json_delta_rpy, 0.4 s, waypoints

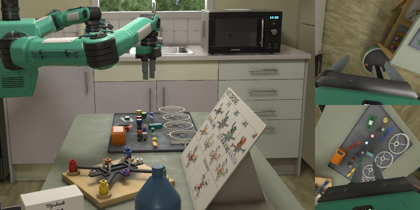R 572 -252 1010, -1 -1 -100, 77 64 -1, 32. L 417 277 1023, 0 0 -100, 0 -100 0, 110. Base. Camera 158 -2013 1341, 24 94 -24, 97 -25 -1

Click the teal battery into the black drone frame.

{"right": {"position": {"x": 3.5, "y": -2.6, "z": -27.2}, "rotation": {"roll": -0.3, "pitch": -0.2, "yaw": -26.5}}, "left": {"position": {"x": 0.0, "y": 0.2, "z": -0.1}}, "base": {"forward": -0.1, "left": 0.1, "turn_left": 0.0}}
